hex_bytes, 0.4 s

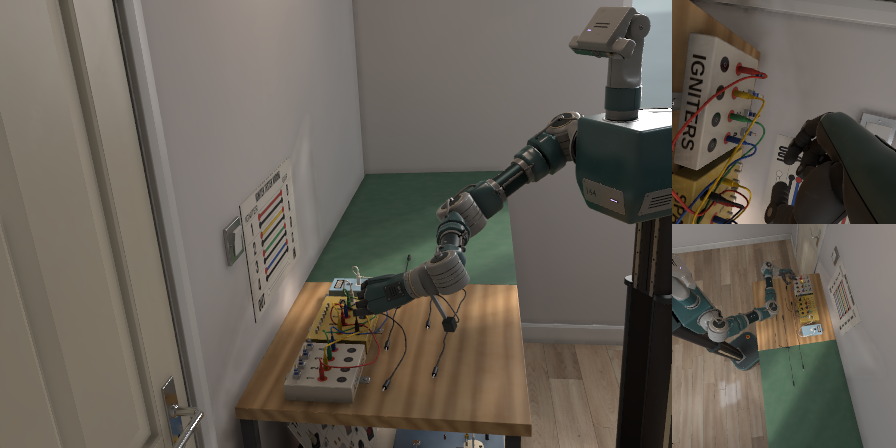R 18 694 1330, -37 54 75, -90 -1 -43, 10, tips 18 29 107, 18 65 108, 6 43 74, -10 40 66, -22 39 59. Base. Camera 851, -3 34 94, 100 8 0

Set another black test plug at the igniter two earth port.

8F87A37B0992B0F95CE5C800800800800800800800800800800800800800800800800800800
